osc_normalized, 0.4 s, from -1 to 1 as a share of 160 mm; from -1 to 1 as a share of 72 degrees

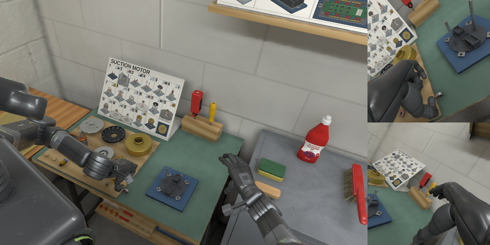R 558 -184 152, 33 56 -76, 49 59 64, 96, tips 15 -12 123, 21 106 124, 4 106 125, -13 107 122, -28 104 102. L 357 111 49, 0 -1 -100, -98 -21 1, 28, tips 16 -17 106, 16 -76 107, 7 -44 74, -10 -40 66, -22 -39 60. Base. Camera -17 -388 868, 63 44 -64, 62 -79 7

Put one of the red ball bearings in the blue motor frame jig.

[0.000, 0.000, 0.000, 0.000, 0.000, 0.000, -1.00, 0.000, 0.000, 0.000, 0.000, 0.000, 0.000, 0.000, 0.000, 0.000, 0.000, 0.000, 0.000, 0.000, 0.000, 0.000, -0.005, 0.002, -0.065, 0.003, -0.002, 0.001, 0.42, 0.000, 0.000, 0.000, 0.000, 0.000, 0.000, 0.000, 0.000, 0.000, 0.000, 0.000, 0.000, 0.000, 0.000, 0.000, 0.000, 0.000, 0.000]
